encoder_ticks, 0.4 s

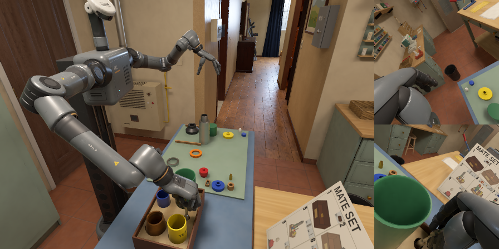R joints 19 97 -57 80 -43 21 143, 514 -542 123, -1 5 -100, 100 -4 -1, 12, tips 16 31 123, 24 58 125, 6 60 125, -13 40 59. L joints 42 60 -21 125 53 -96 51, 567 215 376, 0 0 -100, -100 0 0, 96, tips 17 13 122, 29 -106 123, 6 -107 125, -18 -107 121. Torso joints 802. Base. Camera 589 -1009 663, -12 88 -46, 99 11 -4
2261,3155,1399,2957,1554,2286,3680,12,16,31,123,24,58,125,6,60,125,-13,40,59,2523,2728,1806,3465,2653,951,2631,96,17,13,122,29,-106,123,6,-107,125,-18,-107,121,802,0,0,2048

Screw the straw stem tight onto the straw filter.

2256,3017,1506,2739,1667,2631,3152,25,17,26,123,25,67,125,6,68,125,-13,40,65,2523,2728,1805,3461,2653,953,2629,96,17,13,122,29,-106,123,6,-107,125,-18,-107,121,802,0,0,2048
